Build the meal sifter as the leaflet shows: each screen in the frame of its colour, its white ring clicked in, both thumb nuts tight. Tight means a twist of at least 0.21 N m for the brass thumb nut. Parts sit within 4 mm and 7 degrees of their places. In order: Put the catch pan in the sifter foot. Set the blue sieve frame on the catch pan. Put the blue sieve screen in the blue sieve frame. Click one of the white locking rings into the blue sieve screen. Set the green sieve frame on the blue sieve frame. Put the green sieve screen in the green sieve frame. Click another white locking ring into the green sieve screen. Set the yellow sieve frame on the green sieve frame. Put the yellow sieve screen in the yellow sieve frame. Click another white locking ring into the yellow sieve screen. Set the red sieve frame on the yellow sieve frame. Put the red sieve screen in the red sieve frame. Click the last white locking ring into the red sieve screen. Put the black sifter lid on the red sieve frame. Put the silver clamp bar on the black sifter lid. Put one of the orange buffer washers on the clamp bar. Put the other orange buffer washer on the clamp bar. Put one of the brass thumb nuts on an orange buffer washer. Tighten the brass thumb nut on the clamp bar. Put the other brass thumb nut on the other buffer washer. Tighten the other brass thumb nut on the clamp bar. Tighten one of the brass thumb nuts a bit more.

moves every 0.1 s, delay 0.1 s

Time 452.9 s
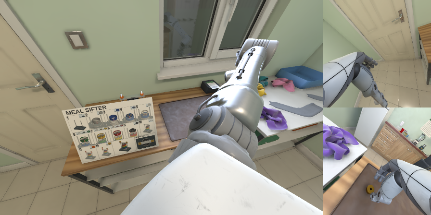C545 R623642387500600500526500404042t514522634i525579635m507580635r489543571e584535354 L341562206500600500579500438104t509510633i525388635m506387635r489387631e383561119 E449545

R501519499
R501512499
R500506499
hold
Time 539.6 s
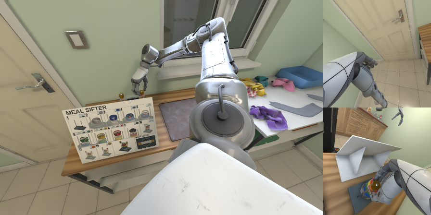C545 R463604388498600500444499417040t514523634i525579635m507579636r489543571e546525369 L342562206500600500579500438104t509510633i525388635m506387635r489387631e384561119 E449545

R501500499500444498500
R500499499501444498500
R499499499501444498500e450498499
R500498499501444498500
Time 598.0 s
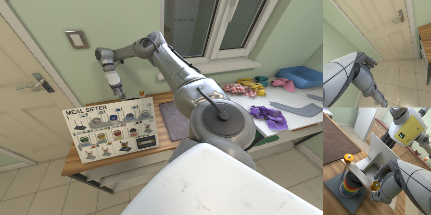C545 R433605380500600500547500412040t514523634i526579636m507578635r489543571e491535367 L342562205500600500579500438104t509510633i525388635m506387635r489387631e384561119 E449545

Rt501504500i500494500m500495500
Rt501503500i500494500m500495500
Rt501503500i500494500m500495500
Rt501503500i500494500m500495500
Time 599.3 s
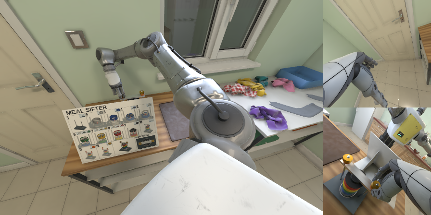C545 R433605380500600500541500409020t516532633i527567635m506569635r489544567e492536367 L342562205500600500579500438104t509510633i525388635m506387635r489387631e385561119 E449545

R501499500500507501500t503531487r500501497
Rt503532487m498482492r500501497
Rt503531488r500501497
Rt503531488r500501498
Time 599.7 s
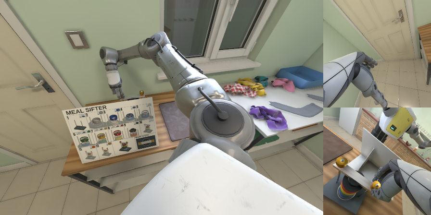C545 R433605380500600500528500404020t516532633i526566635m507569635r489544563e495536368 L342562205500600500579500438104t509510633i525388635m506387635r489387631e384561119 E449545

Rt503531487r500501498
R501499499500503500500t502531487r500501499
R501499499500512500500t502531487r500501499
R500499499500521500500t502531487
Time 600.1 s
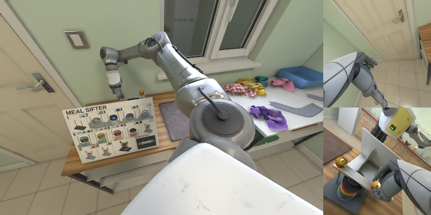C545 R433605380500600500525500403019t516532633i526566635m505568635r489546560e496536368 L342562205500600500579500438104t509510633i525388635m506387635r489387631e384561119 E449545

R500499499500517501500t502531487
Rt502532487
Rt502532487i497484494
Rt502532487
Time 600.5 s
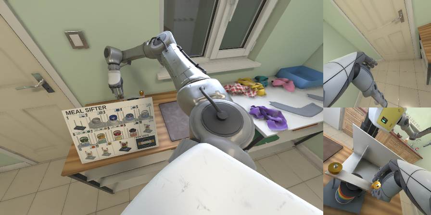C545 R433605380500600500508500400020t515531634i526565635m506569635r489546560e500536370 L342562205500600500579500438104t509510633i525388635m506387635r489387631e384561119 E449545

Rt502532487i496484494
Rt502532487
Rt501525492i496488496m500487495
Rt500509498i499496499m500495499
Rt500499500i501500500m501500500
Ri500501500m500501500
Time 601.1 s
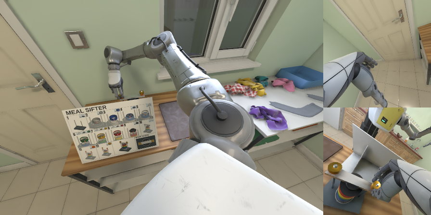C545 R433605380500600500508500400020t515531634i528566635m506569635r489546560e501536370 L342562205500600500579500438104t509510633i525388635m506387635r489387631e384561119 E449545

hold
R500499500500501500500t500500499i499501500m499501500
Rt500498499i500502499m500503499
R501499499t499494500i500508499m500506500r500499503
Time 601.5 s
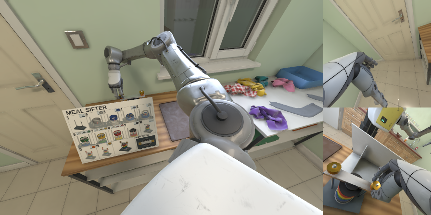C545 R432605380500600500507500400024t515529634i529569636m506570636r489546560e501536370 L342562205500600500579500438104t509510633i525388635m506387635r489387631e384561119 E449545

Rt499492501i499511499m501508500r500498506
Rt499495501i497510500r500497507
Ri497504501r500498507
Rr500499505
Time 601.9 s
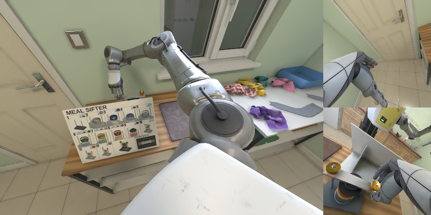C545 R432605380500600500507500400040t514523634i527579635m506578635r489544566e501536370 L342562205500600500579500438104t509510633i525388635m506387635r489387631e384561119 E449545

hold
Ri500499500r500500502
hold
hold
R501495500t500498500i500502500m500502500
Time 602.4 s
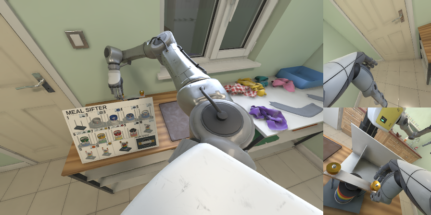C545 R433605380500600500507500400041t514522634i526579636m506579635r489543571e501536370 L342562205500600500579500438104t509510633i525388635m506387635r489387631e384561119 E449545

R502487500
R503468500t499495500i500505500m500505500
R506453502t499493500i500507500m500507500
R520456510t498490500i500510500m500510500
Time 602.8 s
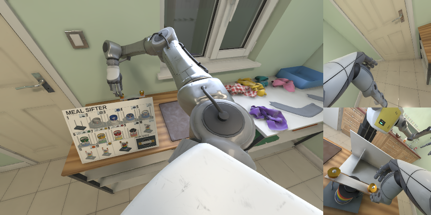C545 R433596380499600500507500400047t513519634i526583636m506582635r489543571e502532370 L342562205500600500579500438104t509510633i525388635m506387635r489387631e385561119 E449545

R534467519t498490500i500510500m500510500
R540479523e522489502
R537488521
R529492516
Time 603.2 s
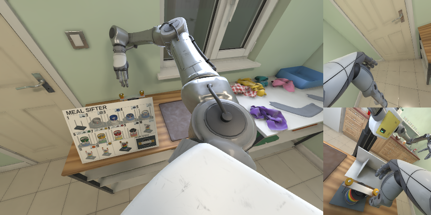C545 R446583388499600500507500400069t512509634i526593636m506593635r489543571e511525370 L342562205500600500579500438104t509510633i525388635m506387635r489387631e384561119 E449545

R521494511
R512496506
R507497503
hold
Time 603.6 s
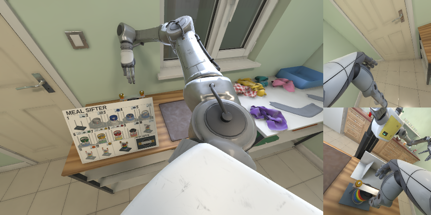C545 R453581393499600500507500400069t512508634i526594636m506594635r489543571e517524371 L342562205500600500579500438104t509510633i525388635m506387635r489387631e384561119 E449545

hold
hold
hold
hold
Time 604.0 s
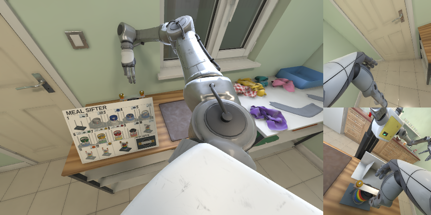C545 R454581393500600500507500400069t512508634i526594636m506594635r489543571e517524371 L342562205500600500579500438104t509510633i525388635m506387635r489387631e384561119 E449545

hold
hold
hold
hold
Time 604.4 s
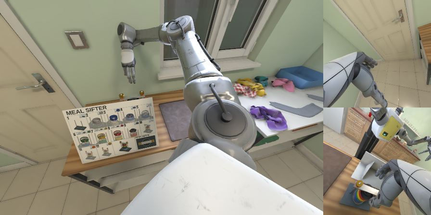C545 R454581393500600500507500400069t512508634i526594636m506594635r489543571e517524371 L342562205500600500579500438104t509510633i525388635m506387635r489387631e384561119 E449545

done
